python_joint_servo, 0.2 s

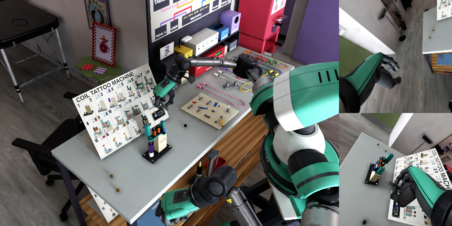R joints 53 86 -33 108 96 -69 -5, 470 -362 1079, -1 1 -100, 90 44 -1, 2, tips 18 34 106, 18 57 108, 7 44 64, -10 42 57, -22 41 52. L joints 84 62 -41 113 78 -98 32, 469 254 1198, 0 0 -100, -98 18 0, 21, tips 15 -29 124, 24 -65 125, 6 -65 126, -10 -40 66, -21 -40 59. Torso joints 276. Base. Camera 514 702 1950, -5 -76 -65, -100 6 0
right.servo_j([0.924, 1.500, -0.573, 1.893, 1.674, -1.198, -0.085])
right.gripper.move(0.002)
right.move_thumb(0.018, 0.034, 0.106)
right.move_index(0.018, 0.057, 0.108)
right.move_middle(0.007, 0.044, 0.064)
right.move_ring(-0.010, 0.042, 0.057)
right.move_little(-0.022, 0.041, 0.052)
left.servo_j([1.465, 1.091, -0.715, 1.969, 1.359, -1.708, 0.563])
left.gripper.move(0.021)
left.move_thumb(0.015, -0.029, 0.124)
left.move_index(0.024, -0.065, 0.125)
left.move_middle(0.006, -0.065, 0.126)
left.move_ring(-0.010, -0.040, 0.066)
left.move_little(-0.021, -0.040, 0.059)
torso.move(0.276)
base.move(0.000, 0.000, 0.000)

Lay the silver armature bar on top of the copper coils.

right.servo_j([0.988, 1.426, -0.557, 1.940, 1.514, -1.301, 0.181])
right.gripper.move(0.000)
right.move_thumb(0.018, 0.037, 0.105)
right.move_index(0.019, 0.054, 0.106)
right.move_ring(-0.010, 0.041, 0.058)
right.move_little(-0.022, 0.042, 0.052)
left.gripper.move(0.022)
